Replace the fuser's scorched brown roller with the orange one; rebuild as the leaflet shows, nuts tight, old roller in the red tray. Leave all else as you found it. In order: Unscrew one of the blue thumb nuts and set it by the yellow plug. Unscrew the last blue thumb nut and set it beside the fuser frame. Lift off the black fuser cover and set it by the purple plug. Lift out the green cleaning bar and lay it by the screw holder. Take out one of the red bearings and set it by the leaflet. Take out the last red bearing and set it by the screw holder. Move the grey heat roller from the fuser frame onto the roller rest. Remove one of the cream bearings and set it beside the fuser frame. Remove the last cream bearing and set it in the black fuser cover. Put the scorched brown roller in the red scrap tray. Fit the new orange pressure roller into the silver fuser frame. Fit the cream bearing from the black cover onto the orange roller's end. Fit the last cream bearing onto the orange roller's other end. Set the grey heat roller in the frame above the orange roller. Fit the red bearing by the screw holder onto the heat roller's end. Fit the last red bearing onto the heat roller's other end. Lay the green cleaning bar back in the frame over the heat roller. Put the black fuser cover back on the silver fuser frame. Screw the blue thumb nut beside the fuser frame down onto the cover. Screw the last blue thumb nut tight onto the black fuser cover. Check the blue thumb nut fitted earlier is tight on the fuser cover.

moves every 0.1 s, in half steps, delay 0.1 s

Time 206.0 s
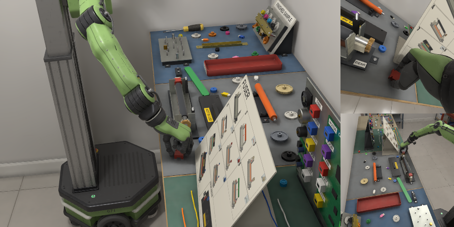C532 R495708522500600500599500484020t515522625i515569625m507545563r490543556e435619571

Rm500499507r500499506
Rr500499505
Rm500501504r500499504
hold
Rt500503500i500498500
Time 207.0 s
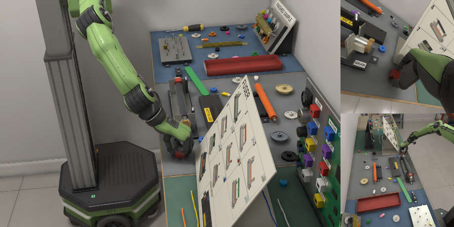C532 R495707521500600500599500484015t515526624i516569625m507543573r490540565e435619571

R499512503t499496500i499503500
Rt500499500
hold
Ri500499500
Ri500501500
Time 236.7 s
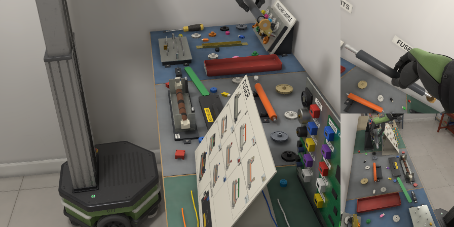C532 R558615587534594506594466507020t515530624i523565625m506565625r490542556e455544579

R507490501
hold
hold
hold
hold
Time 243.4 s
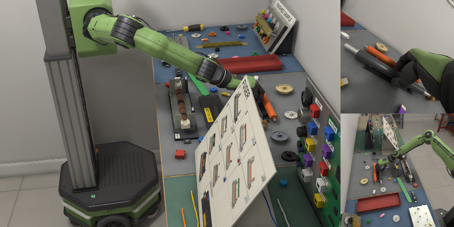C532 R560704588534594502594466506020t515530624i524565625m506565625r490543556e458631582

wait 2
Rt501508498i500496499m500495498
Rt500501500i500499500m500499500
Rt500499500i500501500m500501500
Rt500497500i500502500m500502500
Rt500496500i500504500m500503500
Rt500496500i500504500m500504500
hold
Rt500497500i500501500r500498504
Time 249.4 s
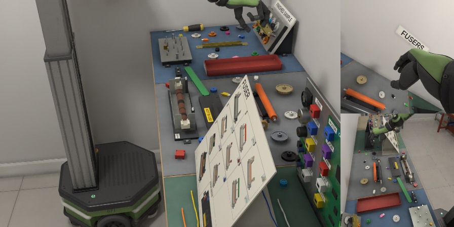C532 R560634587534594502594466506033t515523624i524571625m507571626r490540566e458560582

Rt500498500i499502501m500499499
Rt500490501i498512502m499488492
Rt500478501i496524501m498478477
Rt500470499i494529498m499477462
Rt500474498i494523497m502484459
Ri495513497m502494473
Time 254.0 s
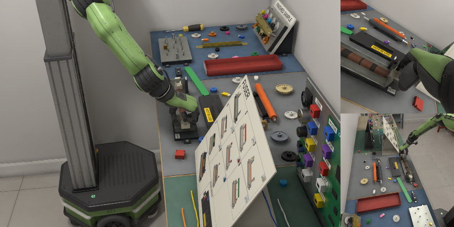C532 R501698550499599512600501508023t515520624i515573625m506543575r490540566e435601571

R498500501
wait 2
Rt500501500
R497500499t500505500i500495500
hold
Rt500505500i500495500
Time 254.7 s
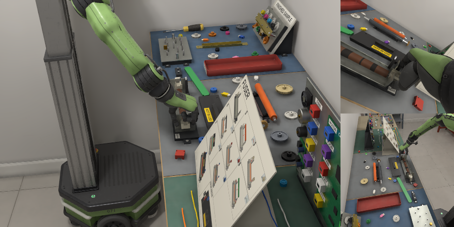C532 R500698550498599512600501508020t515522624i515571625m506543575r490540566e435601571

Rt500504500i500495500
R501498502t500503500i500495500
Rt500503500i499500500
Rt500502500i500496499m500500499
Rt501507498i501491497m500500498r500500498
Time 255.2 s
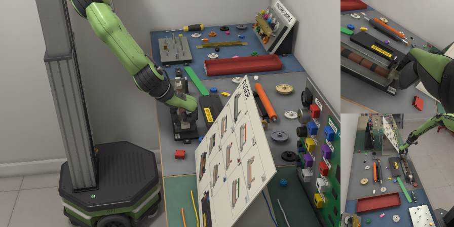C532 R500698550498599512600501508014t515527624i515568626m506543575r490540566e435601571

R498500501499500498500t501512497i502485496m500500497r500500497
Rt501513496m500500497
Ri502486496m500500497r500500497
Rt501513497m500500497r500500497
Rm500500497
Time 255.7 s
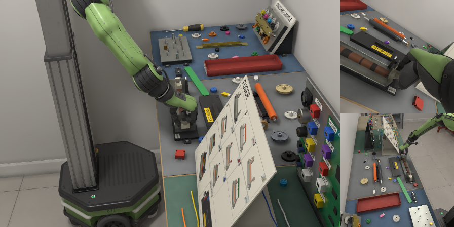C532 R500698550499599512600500508012t515528624i515566625m507544571r490540563e435601571

Rm500500497r500500497
hold
R500494500m500500497r500501497
R500480500e502482499
R500462500m500500497r500501498e502466499
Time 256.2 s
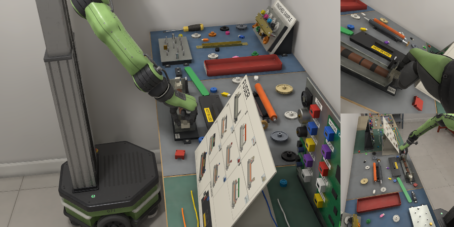C532 R500698550499599512600500508012t515528624i515566625m507544566r490541559e435601571

R498452501500500500500e502456499
R498452501m500501498r500501498e500454500
R498462501e500462500
R499478503e500478500
R501494502e500494500
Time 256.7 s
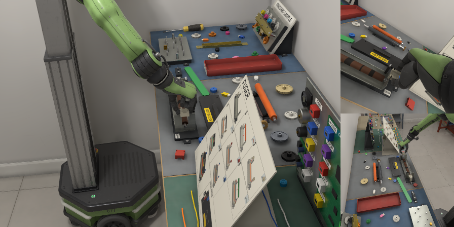C532 R500686550499599512600500508012t515528624i515566625m507545563r490542556e435589571

hold
hold
hold
R498498496
R490496478500508500500
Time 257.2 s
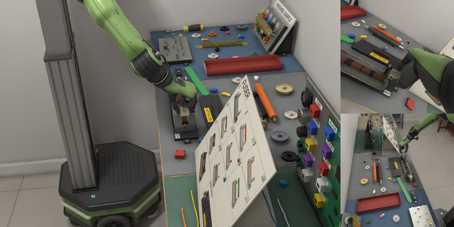C532 R500686550499599512600500508012t515528624i515566625m507545563r490542556e435589571

R482494458503514501500
R476492443503522501500
R474492435501526502500
R475492441500524500500
R481494451497518499500
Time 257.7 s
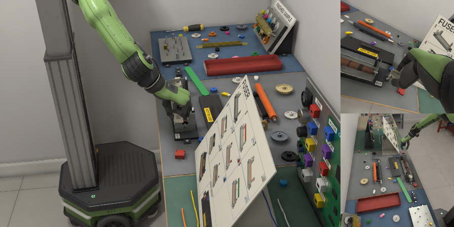C532 R495684537501599513600501490012t515528624i515566625m507545563r490542556e433591571

R489496472497510499500
hold
hold
hold
R500504500
R500516500e500516500
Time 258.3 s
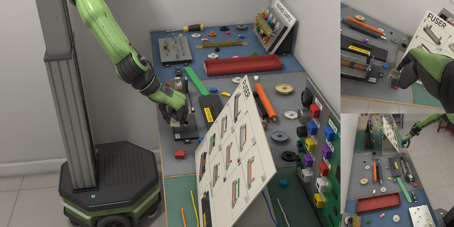C532 R493684532502599512599500484012t515528624i515566625m507545563r490542556e431592571

R500530500e500530500
R500544500e498540501
R500554500e496548500
R502554499e496548500
R502548499e500544500
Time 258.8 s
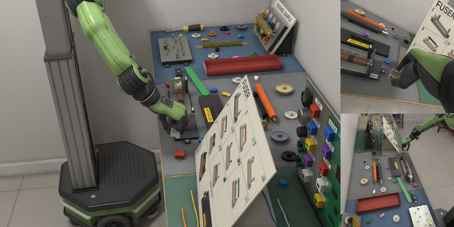C532 R493695532502599512599500484012t515528624i515566625m507545563r490542556e431601571

R502548499e500544500
R504546498t500513496m500500499r500501500e500544500
R504540498e502542499
R503528496e504534500
R501514497
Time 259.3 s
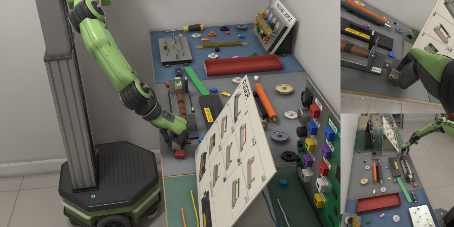C532 R493706532502599512599500484012t514528624i515566625m507545562r490543556e431614571

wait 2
R498502501
hold
Rt501510498i502490498
Rt500503499i500497499
Rt500499500i500501500
Rt500498500i500502500
Rt500496500i500503500
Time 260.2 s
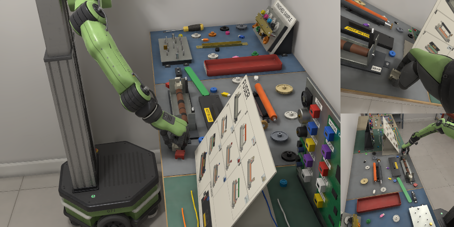C532 R493707532502599512599500484014t514527624i515567625m507545562r490543556e431616571

Rt500496500i500503500
Ri500503500m500500501
Rt501497500m500499505r500498505
Ri500502500m500498507r500497506
Rm500498508r500498507
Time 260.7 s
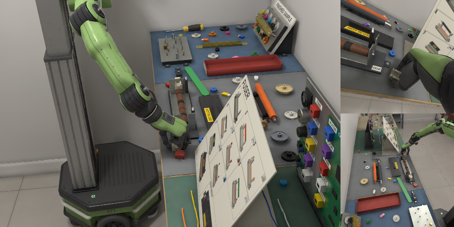C532 R493707532502599512599500484020t514523624i515571625m507544564r490543557e431616571

Rm500500506r500499505
Rm500501505r500500504
hold
hold
R501492502r500500501e500492500
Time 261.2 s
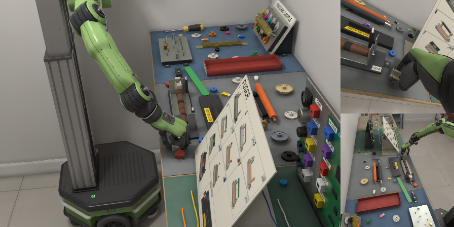C532 R493707532502599512599500484022t515521624i515573625m507543573r490540565e431616571

R501480502e500480500
R500466500e500466500
R498454501e503458501
R499444503e504452500
R499446503e504452500
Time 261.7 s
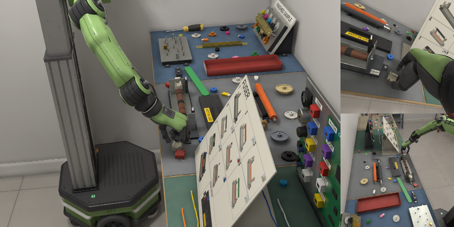C532 R493699531502599513599500484022t515521624i515573625m507544574r490540566e432607571

R497450504e502454499
R496452502e500456500
R496452502e500456500
R497454504e500456500
R498454505e500456500
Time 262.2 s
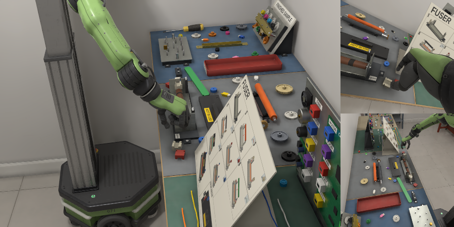C532 R493687531502599513599500485022t515521624i515573625m507544574r490540566e432596571

R499454503e500456500
R499456503e500458500
R497466504e496462500
R497480504e496476500
hold
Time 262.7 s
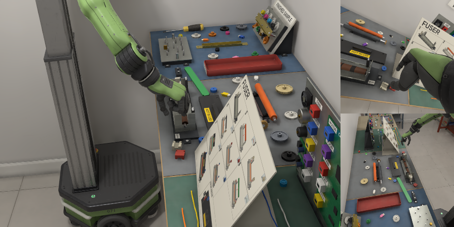C532 R493676532502599512599500484022t515521624i515573625m507544574r490540566e431585571

hold
hold
hold
hold
R511496503497498499500i500501500
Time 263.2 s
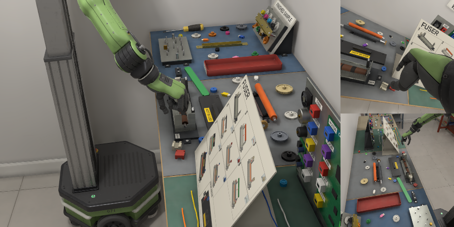C532 R493675532502599512599500484022t515521624i515573625m507544574r490540566e431584571

R522500511494496497500
R532516530490494494500
R534534550486496492500
R535544570484496491500t500499501
R533542582482494492500
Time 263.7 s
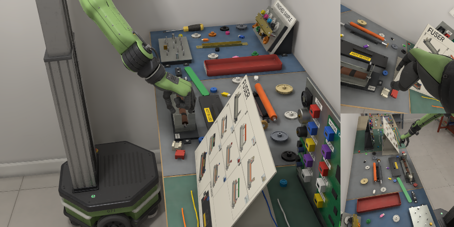C532 R499679538506600505599495487022t515521624i515574625m507544574r490540566e431584571

R527538592483494493500
R523530597483494493500
R518522600482496496500
R510514602483496498500
R503504603483496498500
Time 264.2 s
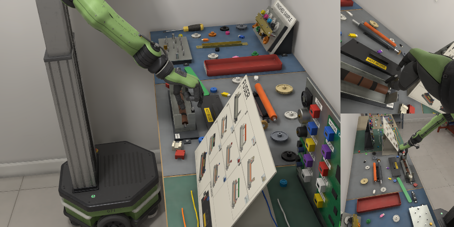C532 R506688562512599489599487494023t515520625i515574625m507544574r490540566e424592572

R499496603482498501500
R493488601485498501500
R489482601486496503500
R484476597486496503500
R481470595487496505500
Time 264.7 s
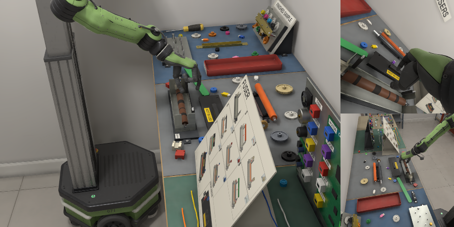C532 R505686592512595473599487499023t515520625i515574625m507544574r490540566e415608578

R474464591488494507500
R471462589490494507500
R468464576493494508500
R472468561493496508500
R478488539496496509500
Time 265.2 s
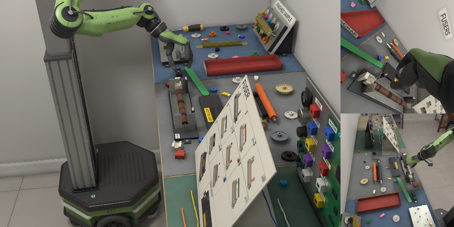C532 R498676614508593464600494505023t515520625i515574625m507544574r490540566e409624589

R486510524498498508500
R494514510
R497506504
hold
hold
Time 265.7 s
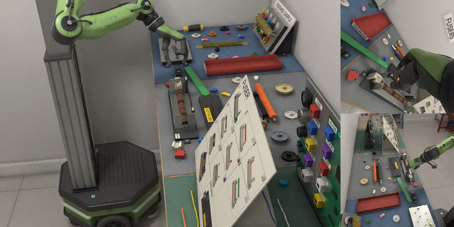C532 R495676619504593463600498507023t515520625i515574625m507544574r490540566e407630594

R500502500
R500510500e501508497
R500526500e501524497
R500540500e500540500
R500550500e497546504
R499552503e497548504
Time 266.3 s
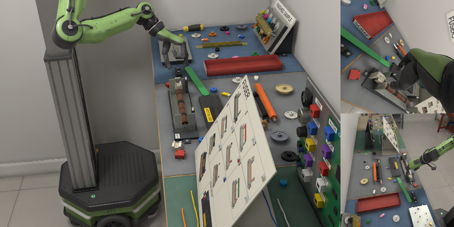C532 R495682619504593463600498507023t515520625i515574625m507544574r490540566e407635593

R499546503e498544501
R499534503e503536496
R498516501
R500504500
hold
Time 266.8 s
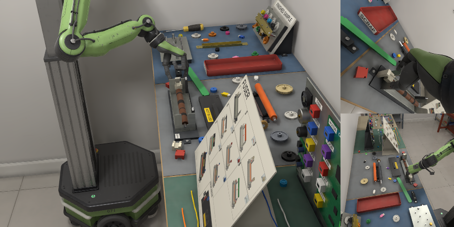C532 R495692619504593463600498507023t515520625i515574625m507544574r490540566e407645593

hold
hold
R500516500501498502500
R498530501504498503500
R499532503
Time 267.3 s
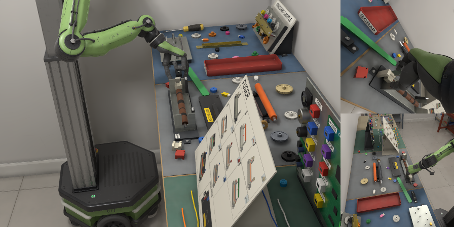C532 R495693619504593463600499507023t515520625i515574625m507544574r490540566e407646594

R499524503501498502500
R501512502
R500504500500500500500
hold
Rt500505500i500496500
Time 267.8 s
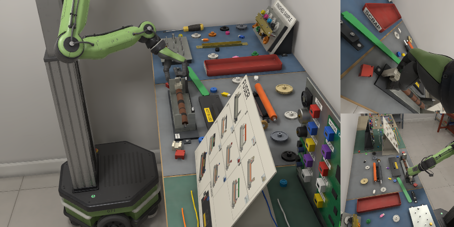C532 R495698619503593464600500508023t515520625i515574625m507544574r490540566e405648597

Rt500506500i500490500
Rt500506500i500495500
Rt500506500i500495500
Rt500502499
Rt500506498i501493498m499500499r500500498
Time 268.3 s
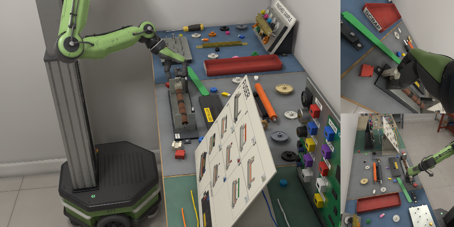C532 R495698619503593464600500508014t515527625i515568626m507544574r490540566e405648597

Rt501511497i502487497m500500497r500500497
Rt501513497i502486496
Rt501513496i502486496m500500497r500500497
Rt501514496i502486496m500500497r500500497
Rm500500497
Rm500500497r500500497
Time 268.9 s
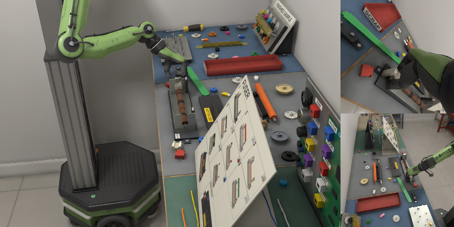C532 R495698619503593464600500508012t515528624i515566625m507544570r490540561e405648597

hold
Rt502513497m500500497r500501497
R498490501e500490500
R498476501e500474500
R500460500m500500497r500501498e501462497
R500448500e502454495
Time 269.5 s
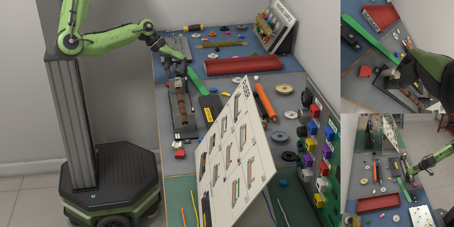C532 R495695619503593464600500508012t515528624i515566625m507544565r490541557e405646597

R498448501e503452496
R500454500e499454498
R500454500e500456500
R500460500e499458503
R501474502e497468506
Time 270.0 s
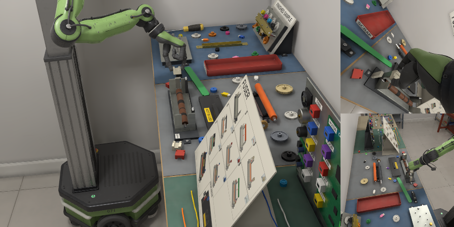C532 R495681619503593464600500508012t516528624i515566625m507544563r490542556e406633596

R501490502e498486505
R500498500
hold
hold
hold
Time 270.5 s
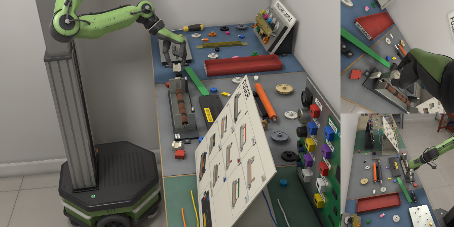C532 R495679619503593464600500508012t516528624i515566625m507544563r490542556e405629597

R520498487499504498500
R544500472495510496500
R565500460495516496500
R575502453494518497500
R576506452496520497500
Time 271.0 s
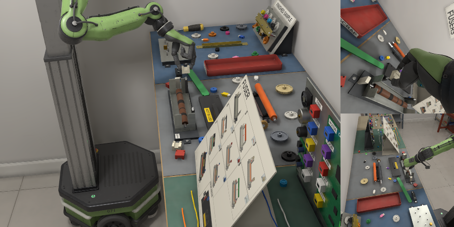C532 R505679612502592462600498499012t516528624i515566625m507544563r490542556e411632598

R570514453499520498500
R558528460500516500500
R543540470504512503500
R525546479505508502500
R512546489505504502500
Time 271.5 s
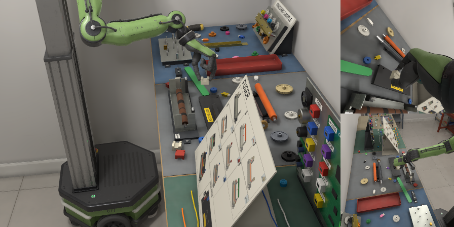C532 R521687602495593463599499484012t516528624i515566625m507544563r490542556e426638606

R504530495503502501500
hold
hold
hold
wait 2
R500504500
